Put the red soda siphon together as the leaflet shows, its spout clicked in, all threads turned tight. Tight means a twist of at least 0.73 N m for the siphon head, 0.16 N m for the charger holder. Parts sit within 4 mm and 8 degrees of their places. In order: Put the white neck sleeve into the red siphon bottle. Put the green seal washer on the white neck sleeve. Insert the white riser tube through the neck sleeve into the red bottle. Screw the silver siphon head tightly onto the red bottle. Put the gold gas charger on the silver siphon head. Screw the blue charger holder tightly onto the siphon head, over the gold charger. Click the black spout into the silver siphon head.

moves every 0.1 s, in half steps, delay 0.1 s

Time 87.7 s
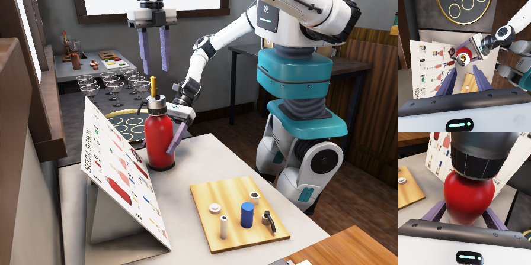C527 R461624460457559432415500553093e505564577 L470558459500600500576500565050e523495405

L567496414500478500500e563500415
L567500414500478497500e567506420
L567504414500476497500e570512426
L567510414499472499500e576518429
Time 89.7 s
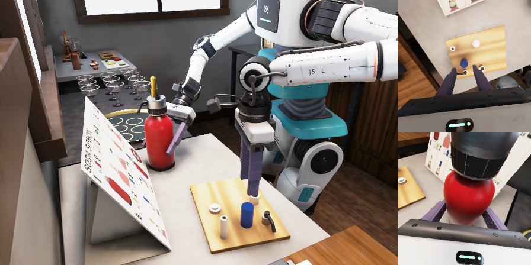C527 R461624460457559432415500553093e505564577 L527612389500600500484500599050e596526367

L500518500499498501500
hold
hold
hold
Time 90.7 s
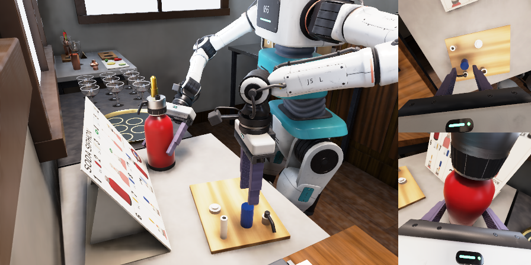C527 R461624460457559432415500553093e505564577 L527617389500600500483500598050e594526367

L500548500
L500546500
L499538501
L500530500
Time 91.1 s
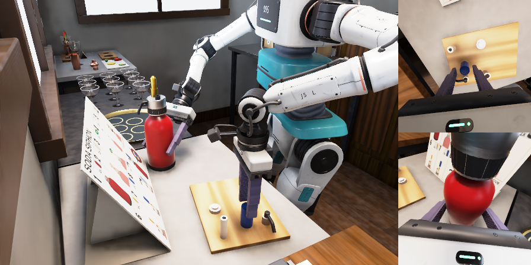C527 R461624460457559432415500553093e505564577 L527627389500600500483500598050e589525366

L500520500
L500510500
hold
hold
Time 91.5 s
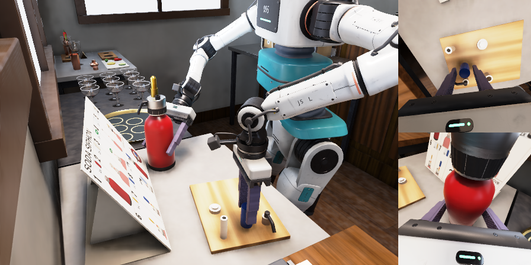C527 R461624460457559432415500553093e505564577 L526630389500600500483500598050e588526366

hold
L500498500500500500475
hold
L501500501
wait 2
L500500500
hold
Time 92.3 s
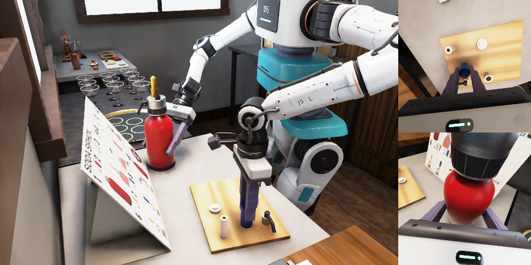C527 R461624460457559432415500553093e505564577 L527630389500600500483500598030e588526366

hold
L500490500500496500493
L499472501500492500504
L494446508500484500500
L484420518500474500500
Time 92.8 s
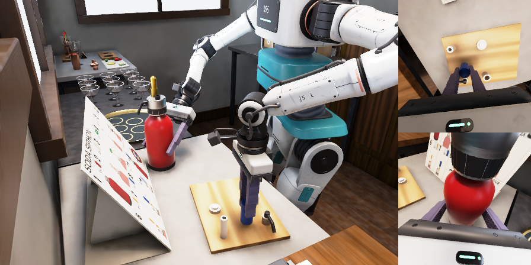C527 R461624460457559432415500553093e505564577 L526624390500600500476500597030e591525366

L475408532501468499500
L466408543501468499500
L460414551500472500500
L456420558500474500500
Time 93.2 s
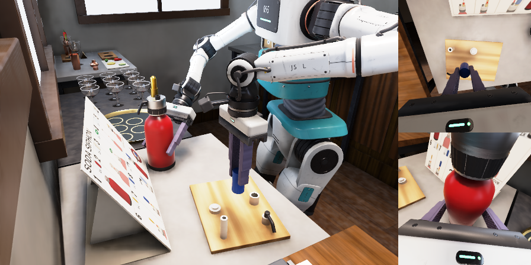C527 R461624460457559432415500553093e505564577 L519603399500600500454500589030e586523366

L453424561501476499500
L450428564501478499500
L447432566500480500500
L446436568500480500500
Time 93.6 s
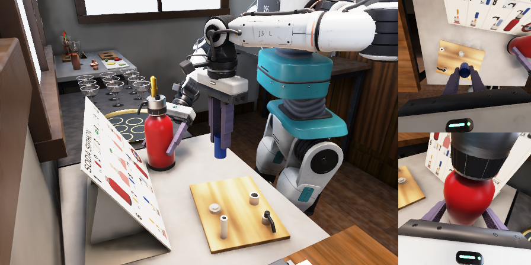C527 R461624460457559432415500553093e505564577 L508587412500600500439500580030e568517368

L444438569501480501500
L444438569501478501500e420458537
L446438571501478501500e424452545
L444440572500476500500
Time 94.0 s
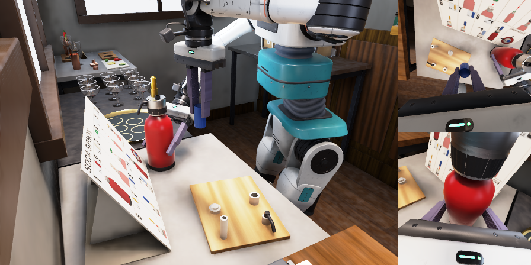C527 R461624460457559432415500553093e505564577 L495573428500600500427500568030e549508376

L443440571500478500500
L443440571501480501500
L446442571501482501500
L444442572500482503500
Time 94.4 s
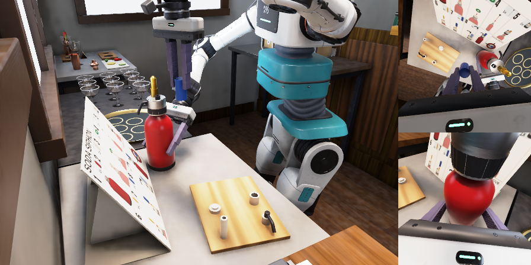C527 R461624460457559432415500553093e505564577 L482560444501600500417500556030e534499390

L443444573500480503500e448462576
L441448575501478501500e452464584
L441458572501472501500
L446470568501468501500
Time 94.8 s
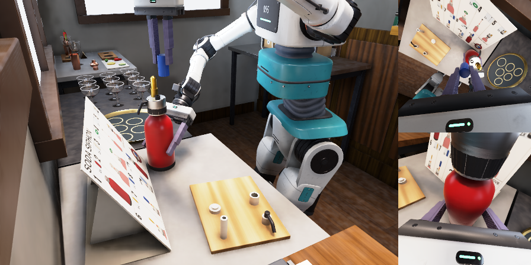C527 R461624460457559432415500553093e505564577 L469549460501600500408501540030e522492408

L456488555500468503500
L474508533499470501500
L485520514500478500500
L494520503501488501500
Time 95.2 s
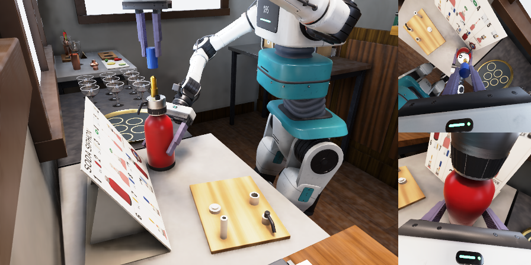C527 R461624460457559432415500553093e505564577 L462549468501600500402501519030e517492419

L500514500
hold
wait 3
L500500500
hold
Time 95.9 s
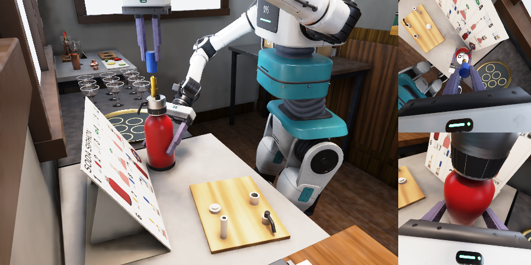C527 R461624460457559432415500553093e505564577 L462551468500600500401500517030e517493418

hold
L501514501
L501528501
L500538500
L500540500e497510494
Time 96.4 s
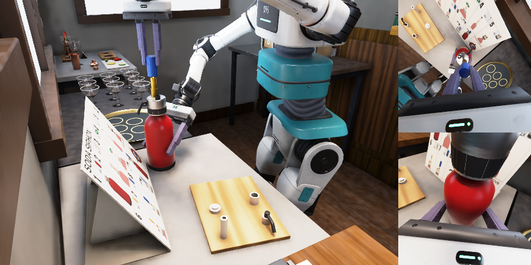C527 R461624460457559432415500553093e505564577 L462556468500600500402500517030e517496417

L500536500
L500528500
L500520500
L500514500
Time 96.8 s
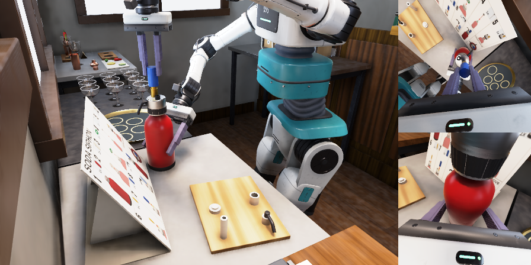C527 R461624460457559432415500553093e505564577 L462563468500600500401500517030e516498416

L500512500
L500512500
hold
hold
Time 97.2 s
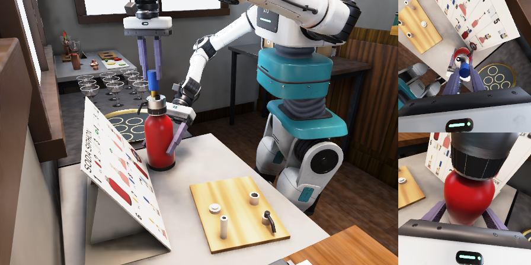C527 R461624460457559432415500553093e505564577 L462565468500600500401500517030e516499416

hold
hold
L500504500
L500508500
L500510500
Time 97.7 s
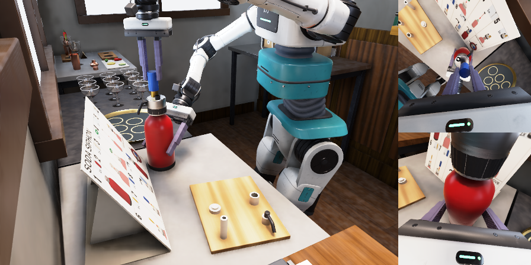C527 R461624460457559432415500553093e505564577 L462566468500600500401500517031e516499416

L500508500500504500500
L503504500500522500500
L500504500500544500500
L500504500500564500500
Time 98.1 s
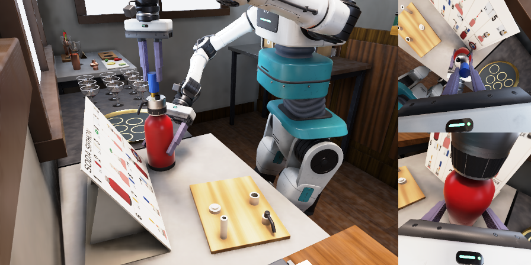C527 R461624460457559431415500553093e505564577 L462567468500600500406500534030e516500415

L500506500500580500500e497508500
L500506500500594500500
L500504500500602500500
L500504500500604500500e497510500
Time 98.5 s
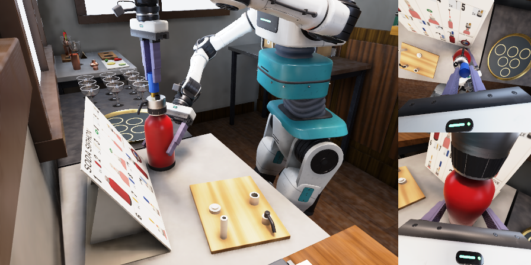C527 R461624460457559431415500553093e505564577 L462567468500600500448499585030e515503415

L500504500500606500500
L500504500500606500500
L500504500500604500500e496508501
L500504500499604501500
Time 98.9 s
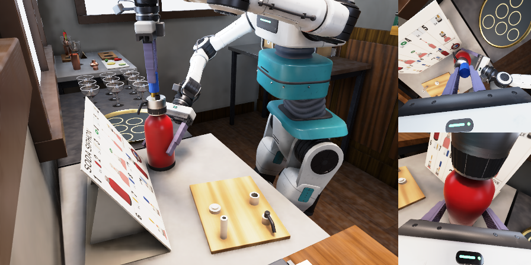C527 R461624460457559431415500553093e505564577 L462567468500600501524499597030e515504415

L500506500499606501500
L500504500500606500500
L500504500500604500500e497504503
L500504500499604501500
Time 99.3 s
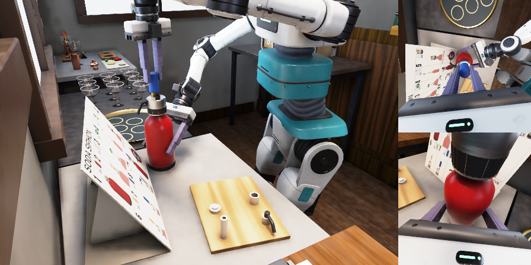C527 R461624460457559431415500553093e505564577 L462567468500600500586499550030e514506415

L500504500500606500500
L500504500500606500500
L501504501500604500500e500508497
L500504500500604500500
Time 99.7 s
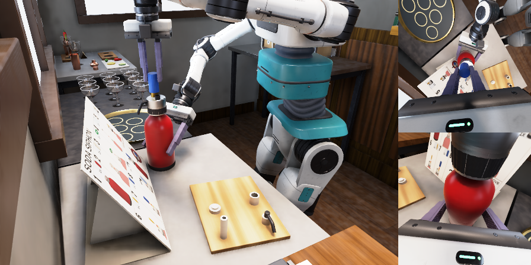C527 R461624460457559431415500553093e505564577 L462567468500600500596499474030e514508415

L500504500500604500500e502506496
L500504500501604501500
L500504500500606500500
L500504500500606500500e500502500
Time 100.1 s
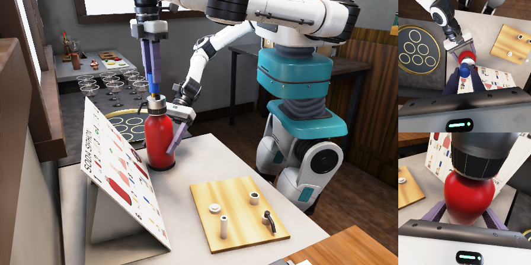C527 R461624460457559431415500553093e505564577 L462567468500600500548499412030e513510415

L500504500501604501500
L500504500501604501500
L500504500500600500500
L500504500500584500500
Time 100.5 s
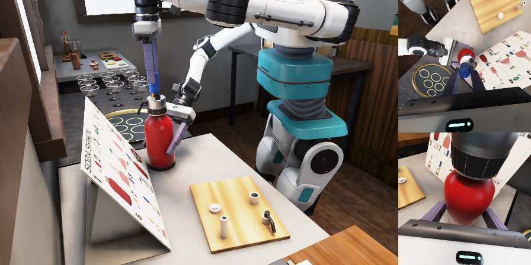C527 R461624460457559431415500553093e505564577 L462567468500600500473500404030e513511414

L500504500500562500500e500500500
L500504500500534500500
L500504500500512500500
hold
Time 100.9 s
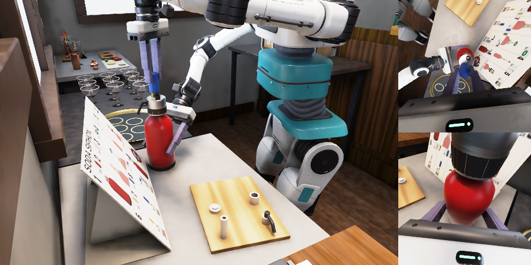C527 R461624460457559431415500553093e505564577 L462567468500600500446500416030e513511414

hold
L500500500
hold
hold
hold
L500500500500500500514
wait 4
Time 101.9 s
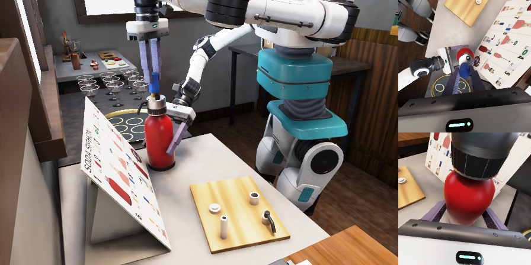C527 R461624460457559431415500553093e505564577 L462567468500600500445500416042e513511415

hold
L500500500500490500500
L500500500500462500500
L501500501500434500500
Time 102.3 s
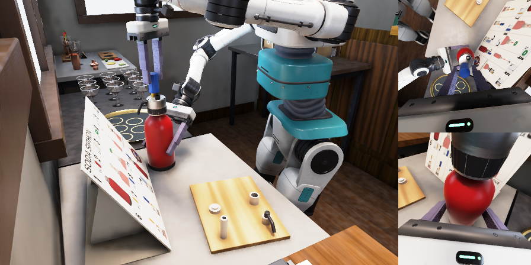C527 R461624460457559431415500553093e505564577 L462567468500600500452500412044e513511415

L501500501500410500500e503496497
L500500500500394500500
L500500500500386500500e503494497
L500500500500386500500
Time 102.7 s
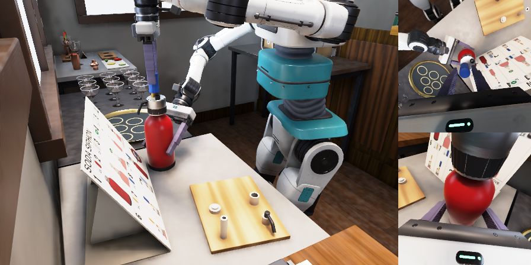C527 R461624460457559431415500553093e505564577 L462567468500600500521500402044e513510415

L500500500500386500500e501488501
L500500500500386500500
L500498500500388500500
L501500499500388500500
